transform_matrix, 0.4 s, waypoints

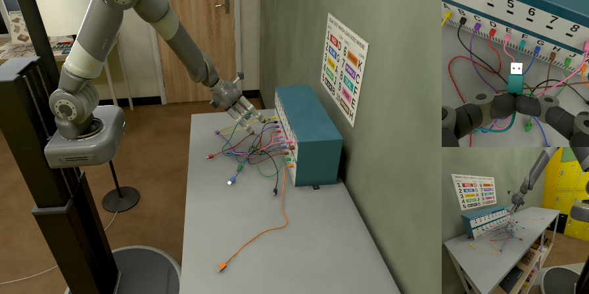R 618 200 226, 58 15 -80, 32 -95 6, 0, tips 0 -11 159, 30 93 177, 0 8 162, -30 93 177. Base. Camera 510 -1015 893, 0 83 -55, 100 -4 -5
matrix: 0.750 0.320 0.579 0.618 0.288 -0.946 0.149 0.200 0.596 0.055 -0.801 0.226; gripper: 0.000; thumb: 0.000 -0.011 0.159; index: 0.030 0.093 0.177; middle: 0.000 0.008 0.162; ring: -0.030 0.093 0.177
base: 0.000 0.000 0.000

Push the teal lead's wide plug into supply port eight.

matrix: 0.761 0.020 0.648 0.668 0.059 -0.998 -0.039 0.149 0.646 0.068 -0.760 0.198; thumb: 0.000 0.001 0.150; index: 0.030 0.094 0.176; middle: 0.000 -0.013 0.148; ring: -0.030 0.094 0.177
